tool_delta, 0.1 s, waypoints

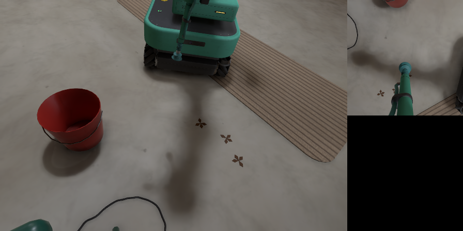R 45 333 494, -9 99 -4, -22 2 98, 40. Camera 685, 8 78 62, 99 -10 0

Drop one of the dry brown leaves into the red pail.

R478497520500500502500
